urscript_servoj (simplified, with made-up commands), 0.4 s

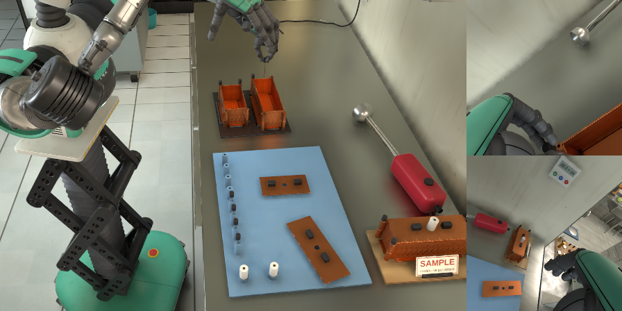R joints 123 34 -73 83 -96 103 -132, 479 -131 578, 0 0 -100, 100 0 0, 96, tips 15 -12 123, 21 106 124, 4 106 125, -13 107 122, -28 104 102. L joints 86 90 -95 101 65 -49 39, 472 497 172, 0 1 -100, -95 -30 0, 4, tips 15 -36 124, 24 -54 125, 6 -56 126, -10 -43 56, -22 -42 51. Torso joints 385. Base. Camera 596 -900 990, -12 72 -68, 98 18 1
right: servoj([2.1434, 0.5988, -1.2788, 1.4522, -1.6739, 1.8021, -2.3100])
right: rq_move(0)
right: set_thumb([0.015, -0.012, 0.123])
right: set_index([0.021, 0.106, 0.124])
right: set_middle([0.004, 0.106, 0.125])
right: set_ring([-0.013, 0.107, 0.122])
right: set_little([-0.028, 0.104, 0.102])
left: servoj([1.5035, 1.5644, -1.6618, 1.7607, 1.1345, -0.8604, 0.6852])
left: rq_move(245)
left: set_thumb([0.015, -0.036, 0.124])
left: set_index([0.024, -0.054, 0.125])
left: set_middle([0.006, -0.056, 0.126])
left: set_ring([-0.010, -0.043, 0.056])
left: set_little([-0.022, -0.042, 0.051])
set_torso([0.385])
set_base([0.000, 0.000, 0.0000])

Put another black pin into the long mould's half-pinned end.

left: servoj([1.4887, 1.5026, -1.6573, 1.6259, 1.1671, -0.8170, 0.6094])
left: rq_move(255)
left: set_thumb([0.015, -0.045, 0.122])
left: set_index([0.023, -0.051, 0.124])
left: set_middle([0.006, -0.050, 0.123])
left: set_little([-0.021, -0.041, 0.052])
set_base([0.000, 0.000, 0.0001])
